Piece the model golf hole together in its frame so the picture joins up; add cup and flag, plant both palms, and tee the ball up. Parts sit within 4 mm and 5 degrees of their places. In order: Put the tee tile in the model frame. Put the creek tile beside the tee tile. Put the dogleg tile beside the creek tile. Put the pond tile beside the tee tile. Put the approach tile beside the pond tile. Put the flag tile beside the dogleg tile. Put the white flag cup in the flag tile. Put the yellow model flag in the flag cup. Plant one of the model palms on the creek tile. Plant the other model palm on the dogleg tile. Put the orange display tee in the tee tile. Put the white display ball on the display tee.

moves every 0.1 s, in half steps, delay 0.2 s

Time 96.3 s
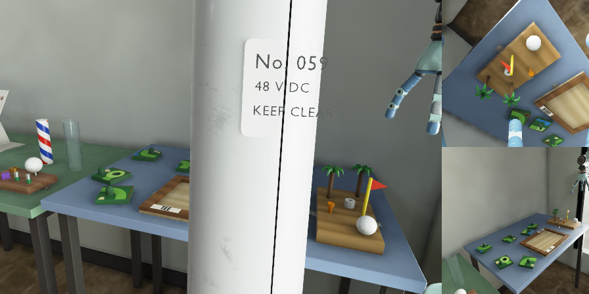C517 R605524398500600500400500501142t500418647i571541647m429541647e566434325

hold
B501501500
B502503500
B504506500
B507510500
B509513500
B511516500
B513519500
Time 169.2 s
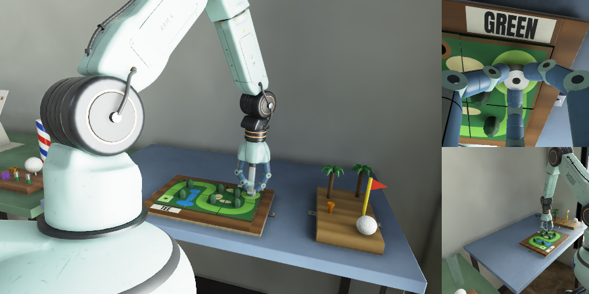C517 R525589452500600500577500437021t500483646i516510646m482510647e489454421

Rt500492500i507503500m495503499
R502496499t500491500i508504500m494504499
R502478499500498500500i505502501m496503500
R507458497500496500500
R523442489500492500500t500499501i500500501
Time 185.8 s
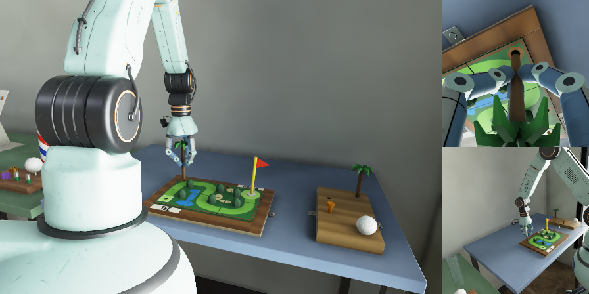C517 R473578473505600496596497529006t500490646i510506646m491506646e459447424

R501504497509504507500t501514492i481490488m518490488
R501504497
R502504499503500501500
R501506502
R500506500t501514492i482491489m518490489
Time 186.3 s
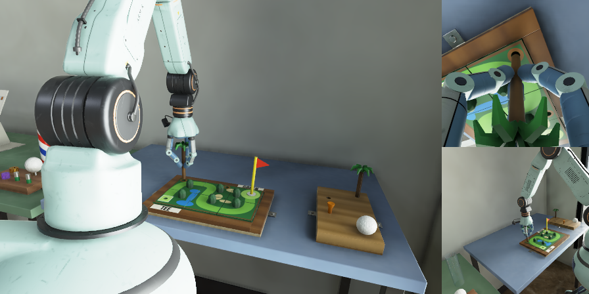C517 R474579473501600500596499528006t500490646i510506646m491506646e460446423

R500508500
R500510500
hold
hold
hold
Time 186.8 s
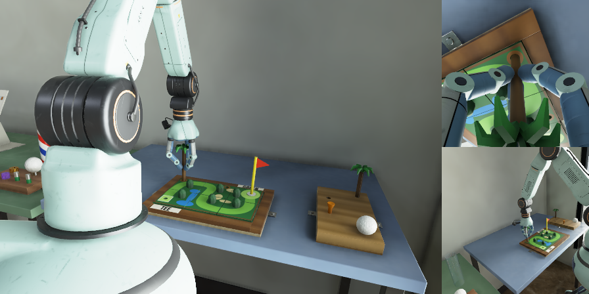C517 R474581473501600501596498528006t500490645i510506646m490506646e460447424

R500510500t501513493i483491489m517491489
R499520498
R499524498
R502518499t501515491i480489487m520489487
R502508499t501517490i478488485m522488485
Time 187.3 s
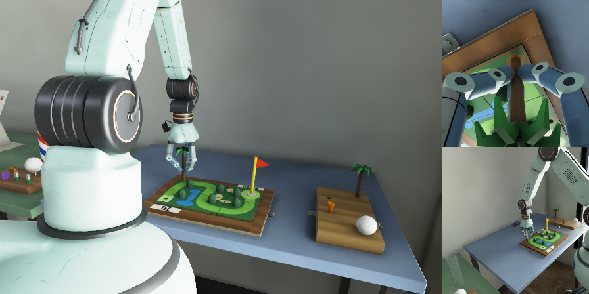C517 R474584473501600501596498528006t500490646i510506646m491506646e461449426

R499502498t501519488i475487482m524486482
Rt501520488i475486481m525486481
Rt501519488
Rt501519488
hold
Rt501515491i480489487m520489487
R503502501t500505497i493496496m507496496
R503500501t500499500i501500500m499500500
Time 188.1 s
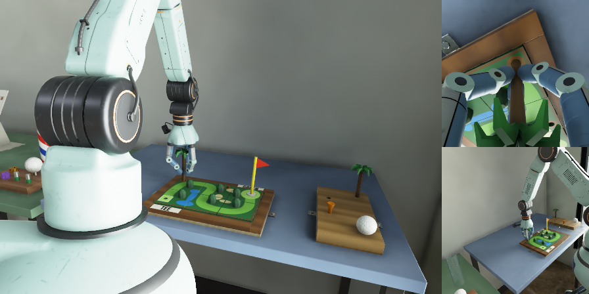C517 R474584473501600501596498528006t500490645i510506646m491506646e461449426

Rt500497500i502502500m497502500
Rt500496500i504503500m496503500
Rt500482500i515509500m485509500
Rt500471500i525515500m475514500
Rt500475501i521512501m478512501
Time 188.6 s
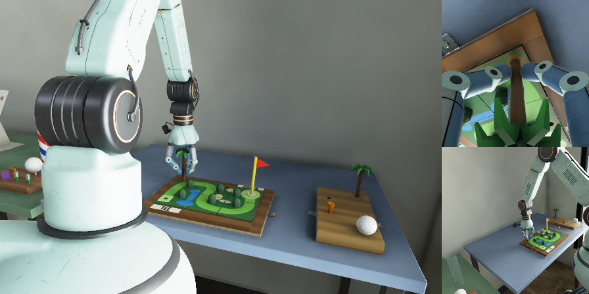C517 R474584473501600501596498528020t500482646i516509646m485510646e461449426

R500494500
R500478500
R500458500
R500432500
R504414499
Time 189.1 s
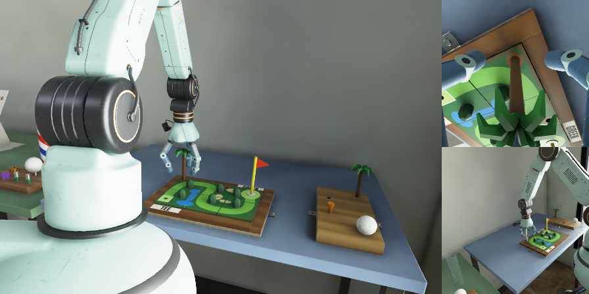C517 R474580473501600501596498528069t500458647i536521647m463522647e460446423

R526412496
R553422492
R577442489
R595460484
R605474482498502501500
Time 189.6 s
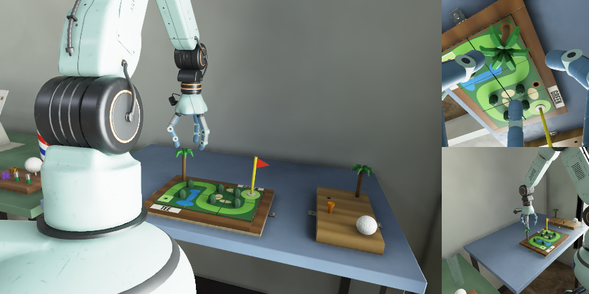C517 R484558471501600501596498528069t500458647i537521647m463522647e461438410

R607482481
R609486482
R607488483
R608492481
R608494481
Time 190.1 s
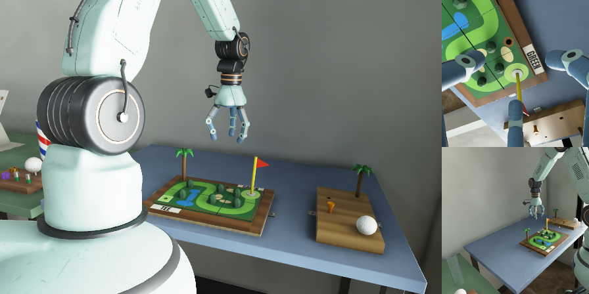C517 R514553466500600501596500527069t500458647i537521647m463522647e471440409

R609496482
R609498482
R608502481500502500500
R608504481
R608506481
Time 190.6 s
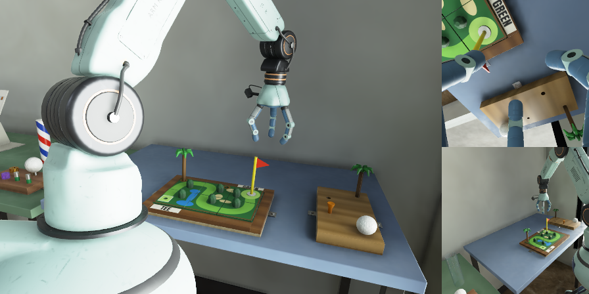C517 R546552460499600500597500526069t500458647i537521647m463522647e486447412

R609506482
R607510483
R607514481
R608518481501502497500
R607522481
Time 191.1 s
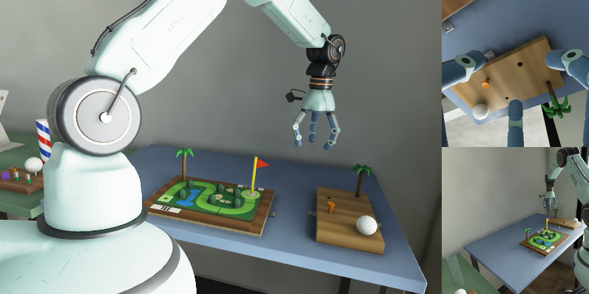C517 R573554456499600500597501526069t500458647i537521647m463522647e505460413

R603528483
R599538484
R578560486
R552580490
R526586496
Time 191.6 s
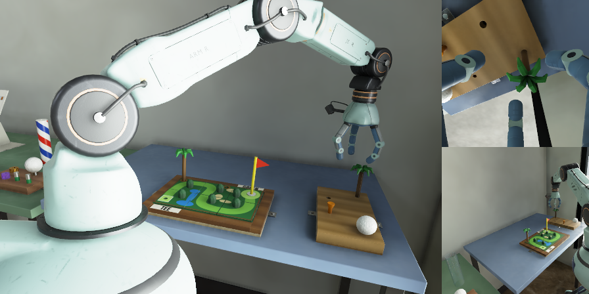C517 R600564451500600500597500525069t500458647i537521647m463522647e524484412

R509580501
R501566502
R498548501
R500526500500500500500
R500508500
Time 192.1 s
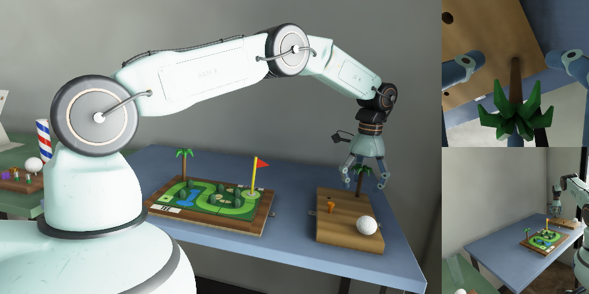C517 R603583451500600501597500525069t500458647i537521647m463522647e528496413

hold
hold
hold
hold
R502498499t500512500i489494500m510494500
R502498499500502500500
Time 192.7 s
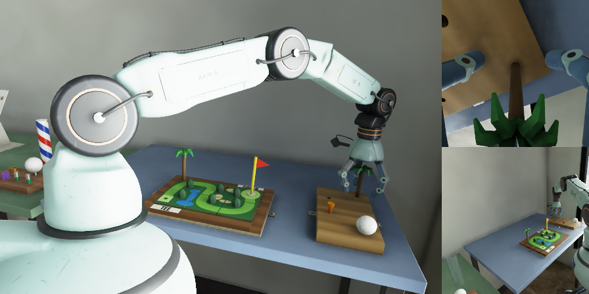C517 R603584451500600500597500525069t500458647i537521647m463522647e528497413

R502500499t500512500i489493500m511494500
Rt500513500i489493500m511493500
Rt500512500i489493500m511493500
Rt500513500i488493500m511493500
Rt500512499i488493499m511493499
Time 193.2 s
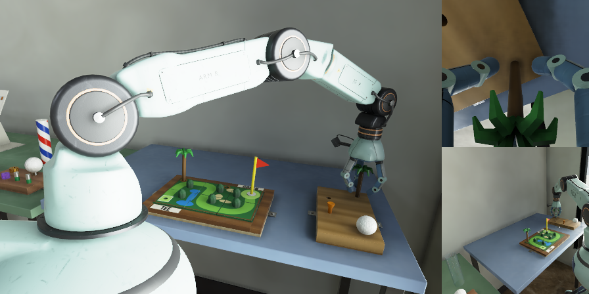C517 R603584450500600500597500524031t500477647i521512647m479512647e529497413

Rt500504498i494497497m505497497
Rt500513494i484491490m517491491
Rt500503499i496498498m504498498
Rt500511495i486492492m513493493
Rt500519489i476486483m523487484
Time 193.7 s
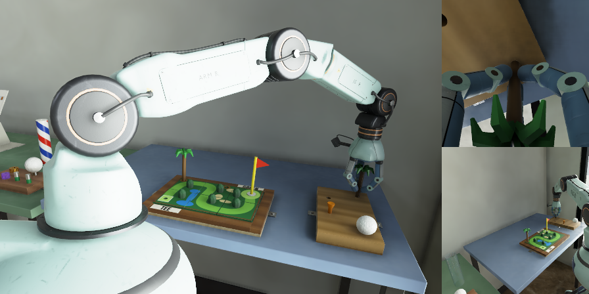C517 R603584450500600500597500524008t500488646i510506645m489506645e529497413

Rt500523486i472484478m527484479
hold
Rt500522486
hold
R500498500i474484479
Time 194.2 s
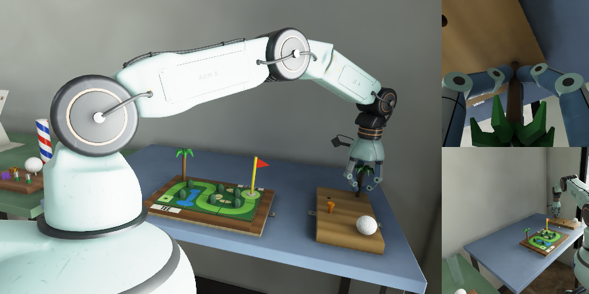C517 R603584450500600500597500524005t500489645i508505645m490506644e529497413

R500480500
R498460501
R482448514
R462446528
R435458543497500499500
R417474552
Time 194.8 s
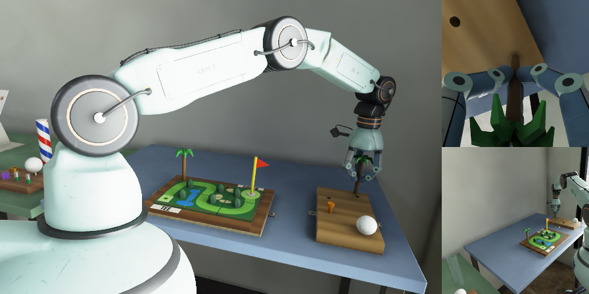C517 R599574453500600501597499524005t500489645i508505645m490506644e525489414

R405482553
R401488548499500498500t500524484i473483477m528483477
R398492541t500525483i471482475m529482475
R396494535498500501500i471482474m530482474
R394496527498502501500
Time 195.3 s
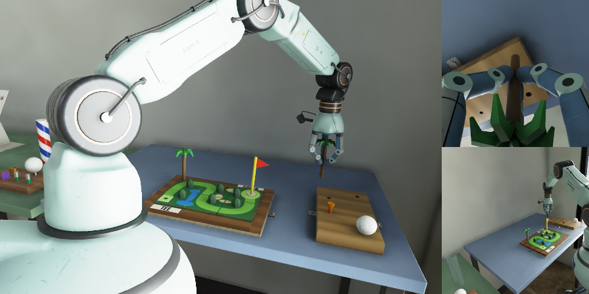C517 R574569467502600499597498525005t500489645i508505645m490506644e508470421

R394498521
R392500510498500501500
R389502503497500499500
R391504496
R392506489
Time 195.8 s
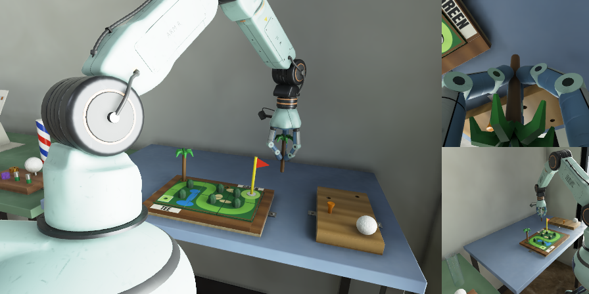C517 R544569471504600498597497524005t500489645i508505645m490506644e491457423

R393510480498500501500
R397512474
R407516472
R421520473497500499500
R447526480
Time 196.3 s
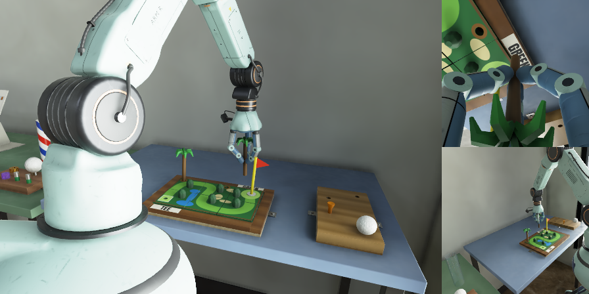C517 R516572466504600497597496524005t500489645i508505645m490506644e477448419

R470530488
R487520494
hold
R500500500
hold
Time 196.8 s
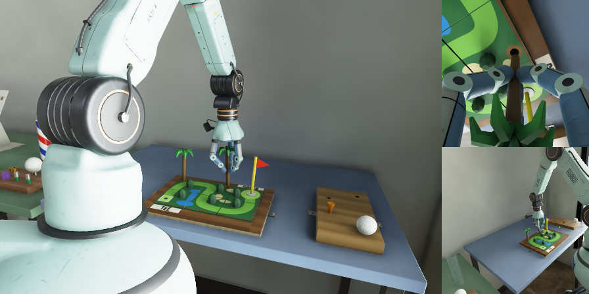C517 R508578462505600496597496524005t500489645i508505645m490506644e474447420

hold
R501500502501492504500
R501500502502484506500
R503500501503480507500
R502502499503482507500
R502504499501490504500t500526482i471482475m529481474
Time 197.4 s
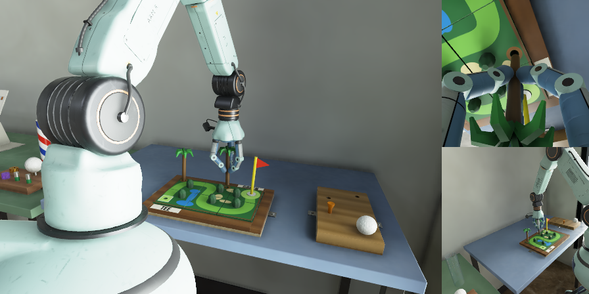C517 R508578463501600498594499533005t500489645i508505645m490506644e475448420

R500506500501496502500
R500508500
R500508500
R500508500
R500508500
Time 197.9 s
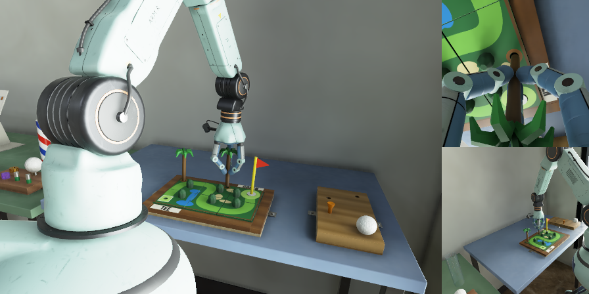C517 R508580463499600499592501538005t500489645i508505645m490505644e477449421

R500506500
hold
hold
R500510500
R499520498
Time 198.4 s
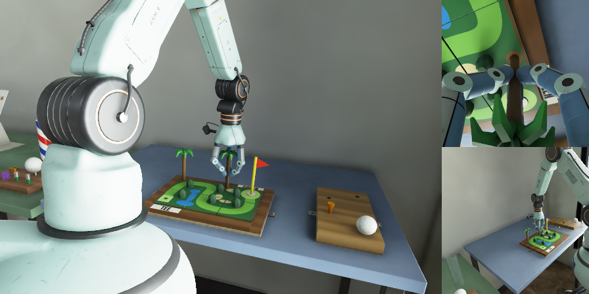C517 R508581463499600499592501538005t500489645i508505645m490505644e477449421

R499522498
R499518498
hold
R500502500
R500502500
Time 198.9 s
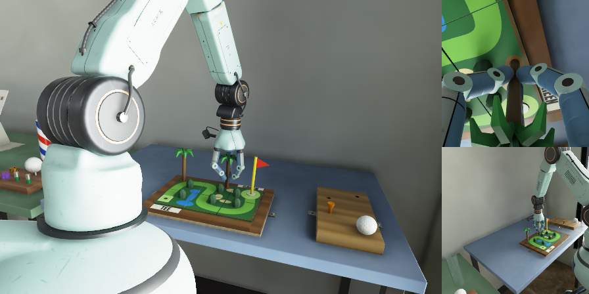C517 R508584463499600499592501538005t500489645i508505645m490505644e478451423

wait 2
R500500500t500514492i485490490m516490489
Rt500499500i499500500m501500500
Rt500498500i502501500m498501500
R499500498t500496500i503502500m497502500
Rt500490500i510506500m491505500
Rt500475500i524514500m477513500
Rt500474501i525514501m477514501
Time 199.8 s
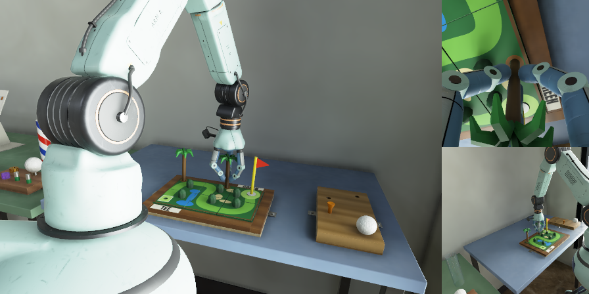C517 R508584462499600499592501538015t500483645i512508645m486508645e478451423

R500496500i518510501m483510501
R500478500
R500458500
R500438500
R502420499500502500500
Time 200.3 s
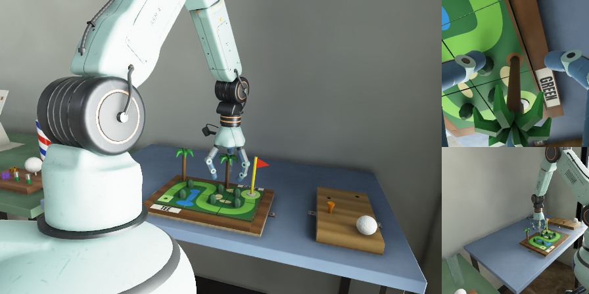C517 R508579462499600499592501538068t500458646i536521646m463521646e476448420

R509410496
R523414489500504500500
R551442471500504500500
R578470458500504500500
R592490450500504500500
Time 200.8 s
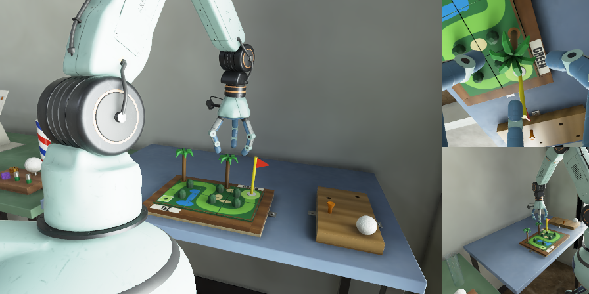C517 R516558458500600499594500535069t500457646i536521646m463521646e472440409

R593500448500504500500
R592506449499504498500
R592508450499506498500
R590514449
R590520449499504498500
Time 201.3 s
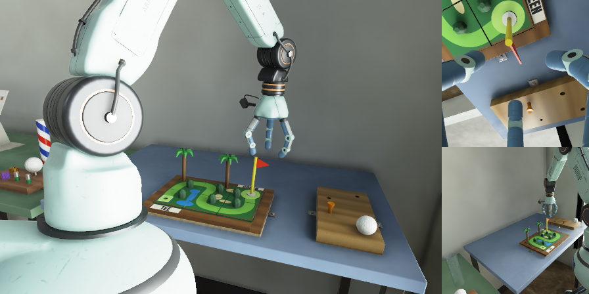C517 R539558445499600500595501532069t500457646i536521646m463521646e483442406

R588524450499504498500
R586530451499504498500
R585540453501504497500
R578550458501504497500
R563558464500504500500
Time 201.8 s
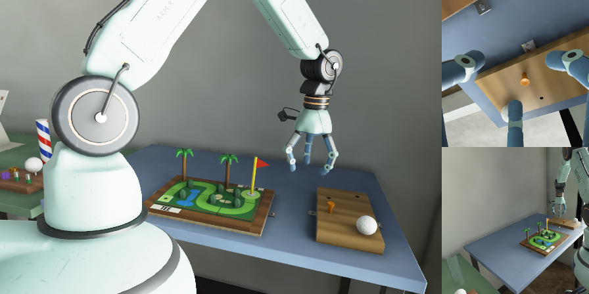C517 R563565432499600500596500528069t500457646i536521646m463521646e500451404

R545562473500504500500
R526560485
R510548494501502497500
R501526497
R500508500
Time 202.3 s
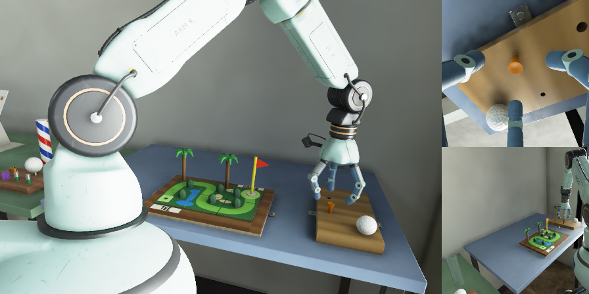C517 R574581426499600501597501525069t500457646i536521646m463521646e512461405

hold
hold
R498512501t500506500i495497500m505497500
R499524498499500498500t500512500i490494500m510494500
R499526498t500512500i490494500m510494500
R500522500t500512500i490494500m510494500
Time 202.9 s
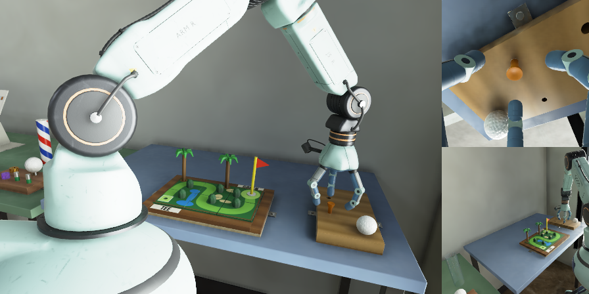C517 R574584426500600501597500525064t500461647i534520646m465520646e513463405

R500514500t500512500i490494500m510495500
R500508500t500512500i490494500m510495500
Rt500512500i490494500m510494500
Rt500511500i490494500m510494500
Rt500505500i493496500m509494500
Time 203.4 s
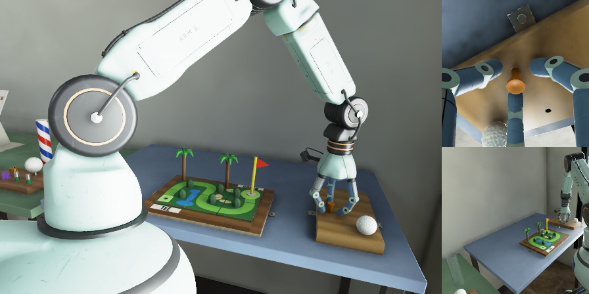C517 R574588425500600500597499525027t500480647i519511647m481512646e515465406

Rt500504500i495497500m504497500
Rt500501499i499499499m501500499
Rt500507497i492495496m507496496
Rt500513493i484491490m515492490
Rt500516491i480488486m519489487
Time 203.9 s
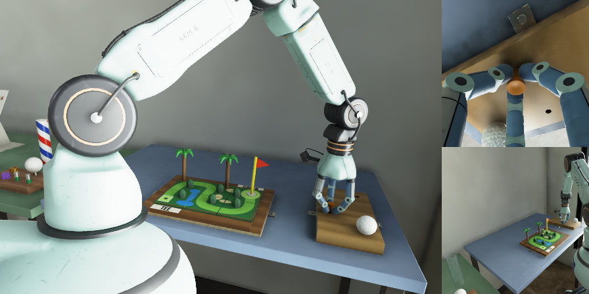C517 R574588425501600500597499525007t500489646i510506646m489506646e515465406

Rm519489487
Rm518490488
hold
hold
R500480500
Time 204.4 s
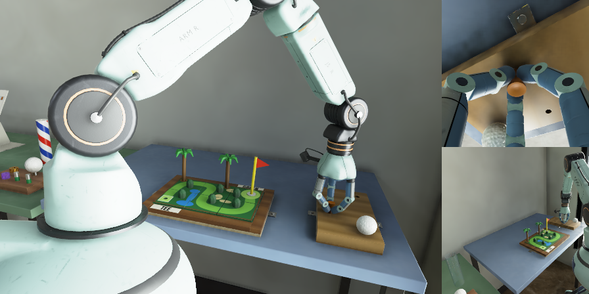C517 R574588425501600500597499525004t500491645i509505645m491505645e515465406

R498458501
R479444502
R455440507t500512494i484491490m516492491
R425452511i485492490m515492491
R402468513498500501500
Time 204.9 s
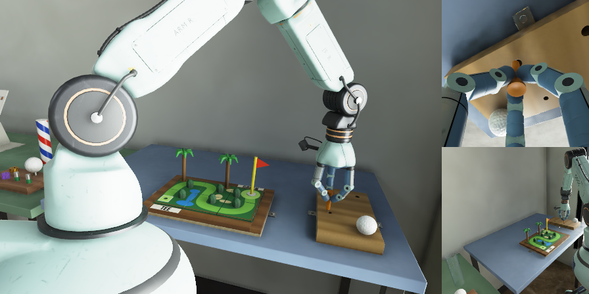C517 R569577426501600501597499525004t500491645i509505645m491505645e508457404

R394480514i484491490m516491490
R392486515498500501500t500513493i483490489m517491489
R390490516t500514491i481489487m519490487
R391492518
R393492517500500500500t500512493i483490489m517491489
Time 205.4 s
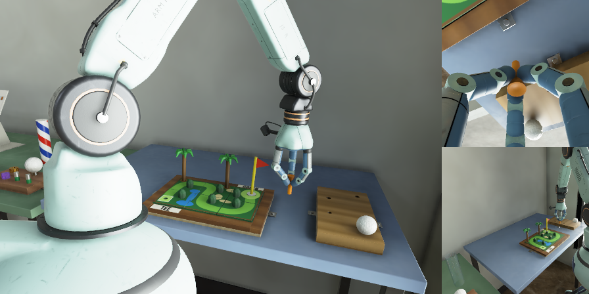C517 R541571430502600500597499525004t500491645i509506646m491505645e488444404

R392494515t500514492i481489487m519489487
R389498514498500501500t500515491i479488485m520488485
R392500515t500516491
R391500518
R390500516
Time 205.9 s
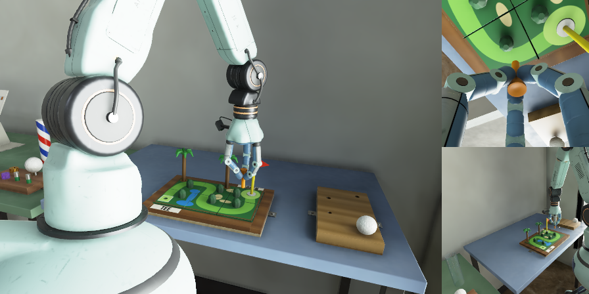C517 R511570434503600499597498525004t500491645i509505645m491505645e471437403

R392504515
R392506515500500500500
R393510517t500515491i480488486m520489486
R394514516
R405522514499500503500
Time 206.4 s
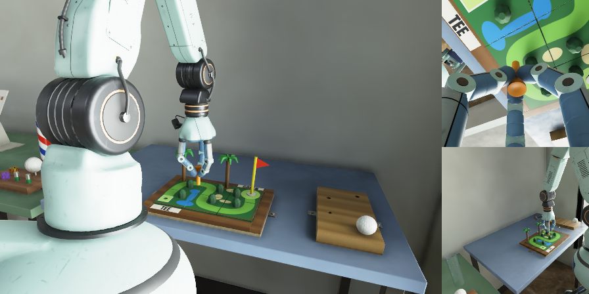C517 R481572438504600498597497525004t500491645i509505645m491505645e459434401

R423530511
R456538509
R486540503
R500526500t500512493i483491489m517491489
R500510500500500500500t500510495i486493492m514493492
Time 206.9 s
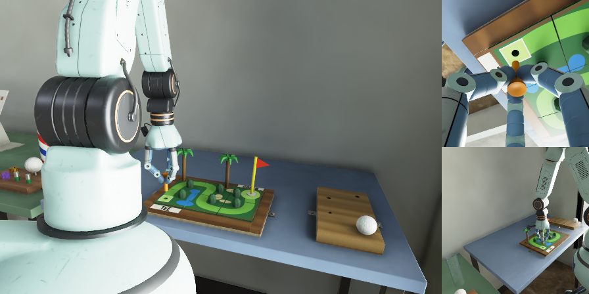C517 R465580441503600498597497525004t500491645i509505646m491505645e455437409

hold
hold
R500504500505500502500t500510495m514493492
R499506498510500503500
R499506498507500502500t500509495i487493492m513494492
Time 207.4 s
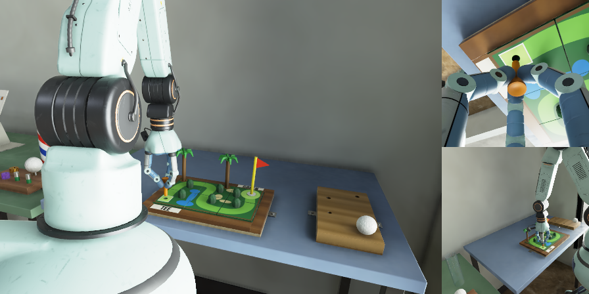C517 R465582441503600499597498525004t500491646i509506646m491506645e456438411

R500504500i488493493
R500506500t500508496m512494493
R500506500
R500508500
R500508500
